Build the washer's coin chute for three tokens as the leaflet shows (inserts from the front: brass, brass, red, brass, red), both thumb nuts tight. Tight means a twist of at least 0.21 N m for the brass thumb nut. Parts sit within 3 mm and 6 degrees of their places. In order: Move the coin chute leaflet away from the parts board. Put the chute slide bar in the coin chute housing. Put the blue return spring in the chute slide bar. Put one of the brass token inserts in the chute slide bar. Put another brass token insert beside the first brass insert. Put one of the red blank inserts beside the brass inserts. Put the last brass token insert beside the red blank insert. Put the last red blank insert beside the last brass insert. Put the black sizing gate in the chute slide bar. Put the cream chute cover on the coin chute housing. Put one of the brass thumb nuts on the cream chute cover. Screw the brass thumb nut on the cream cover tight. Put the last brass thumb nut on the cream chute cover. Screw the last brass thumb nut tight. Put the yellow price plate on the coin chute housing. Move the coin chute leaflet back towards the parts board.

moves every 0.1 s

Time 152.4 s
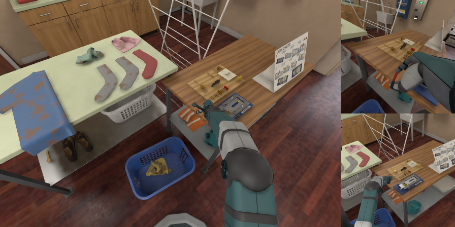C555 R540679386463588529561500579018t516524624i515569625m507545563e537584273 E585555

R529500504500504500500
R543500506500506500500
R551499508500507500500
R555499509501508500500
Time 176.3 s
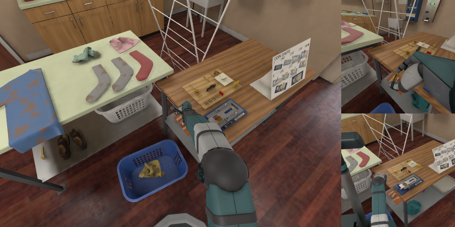C555 R508679384452582531555500583018t515524624i515569625m506545563e524583273 E585555

B477500490
B481500491
B485500493
B490500494
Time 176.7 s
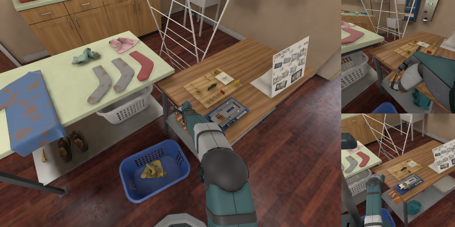C555 R508679384452582531555500583018t515524624i515569625m506545563e524583273 E585555

Rt500515496 B494500495
hold
hold
hold
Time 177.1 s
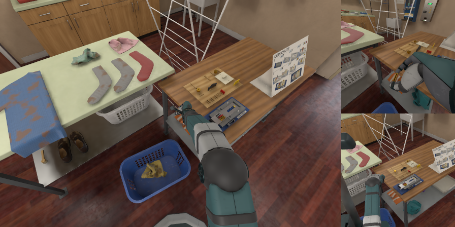C555 R508679384452582531555500583018t514524624i515569625m506545563e524583273 E585555

hold
hold
R502500500
R512500500500502500500
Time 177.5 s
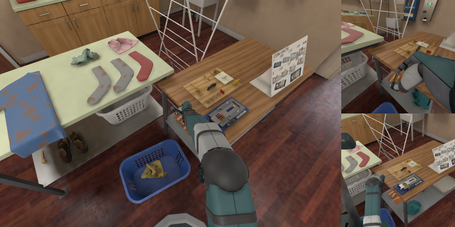C555 R508679384452582531555500583018t514524624i515569625m506545563e524583273 E585555

R525499500500504500500
R538499501500505500500
R546499502500506500500
R550500502500507500500
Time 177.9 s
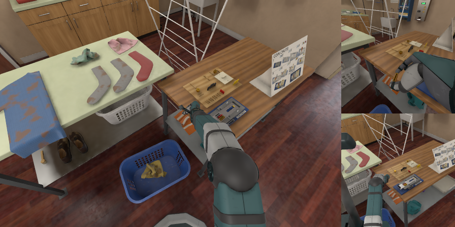C555 R522678385455582535561500579018t514524624i515569625m506545563e530582273 E585555

R550500502499507500500
R551500502499507499500
R551499502500507499500
R552500501500507500500
